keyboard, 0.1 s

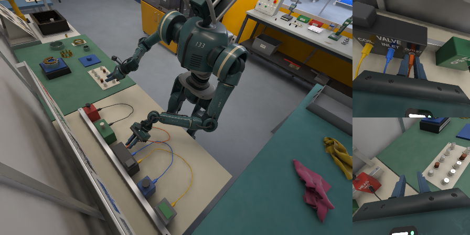R -381 712 845, -83 56 -3, -3 1 100, 31. L -176 796 406, -60 59 -54, -66 0 75, 15. Base. Camera 855, 8 79 61, 99 -10 0

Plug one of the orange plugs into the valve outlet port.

L> a2 s2 x15
